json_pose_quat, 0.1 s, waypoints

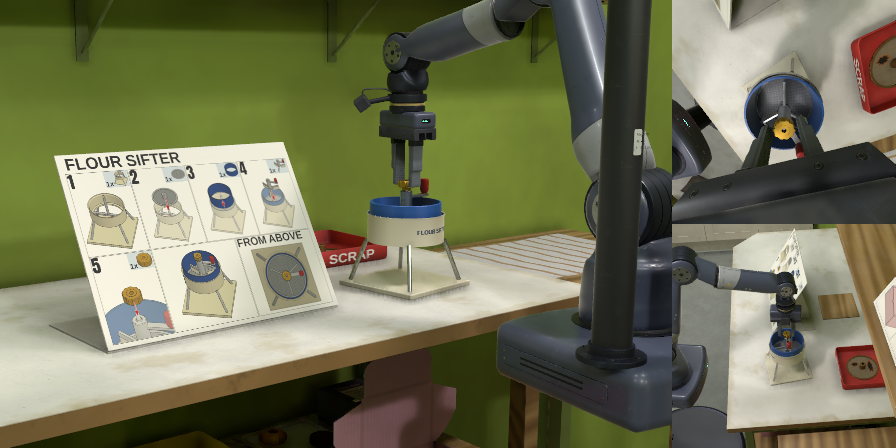R 513 98 196, 0 -1 -100, 100 4 0, 37. Base. Camera -968 1071 408, 86 -48 -16, -49 -87 1
{"arm": {"position": [0.513, 0.098, 0.196], "rotation": [0.005, 0.693, 0.721, -0.004], "gripper": 0.037}, "base": [0.000, 0.000, 0.000]}

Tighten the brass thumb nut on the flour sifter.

{"arm": {"position": [0.512, 0.098, 0.196], "rotation": [0.001, 0.506, 0.862, -0.004], "gripper": 0.036}}
